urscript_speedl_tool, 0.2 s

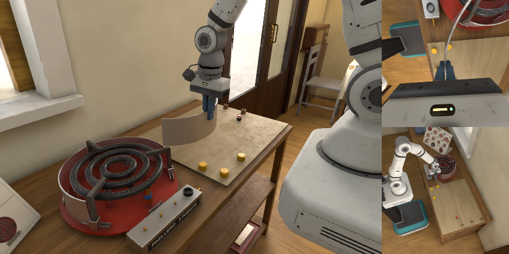R 55 307 677, 1 100 1, -78 0 62, 4. Base. Camera 535, 0 46 89, 100 0 0

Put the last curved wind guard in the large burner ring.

speedl(in_tool([0.293, -0.011, 0.002, 0.01, 0.00, 0.04]), a=5)
rq_move(255)
set_base([0.000, 0.000, 0.00])
